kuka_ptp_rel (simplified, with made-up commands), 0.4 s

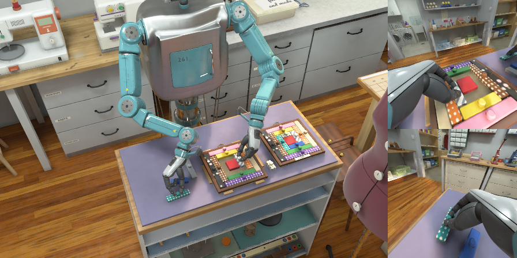R joints 48 19 -58 74 -4 -91 142, 609 -239 38, 57 3 -82, 6 -100 0, 2, tips 16 36 125, 15 63 126, 6 43 74. L joints 37 27 -47 90 37 -45 53, 539 62 43, 0 -57 -82, -100 2 -1, 3, tips 17 -36 124, 15 -62 125, 6 -45 63. Torso joints 370. Base. Camera 1480 -440 1293, -67 21 -71, 34 94 -3

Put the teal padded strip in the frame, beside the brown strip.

R: PTP_REL {A1 2.12, A2 2.30, A3 0.64, A4 7.26, A5 2.37, A6 -5.14, A7 -3.23}
R: GRIP(0.0)
R: SET_thumb({thumb_x 1.5, thumb_y 3.0, thumb_z -1.5})
R: SET_index({index_x 0.9, index_y -1.8, index_z -0.5})
R: SET_middle({middle_x 0.1, middle_y 0.2, middle_z -5.1})
L: PTP_REL {A1 -0.03, A2 -0.01, A3 0.01, A4 0.12, A5 -0.09, A6 -0.09, A7 0.09}
L: GRIP(7.2)
L: SET_thumb({thumb_x 0.0, thumb_y 6.5, thumb_z 0.9})
L: SET_index({index_x -0.3, index_y -4.8, index_z 0.7})
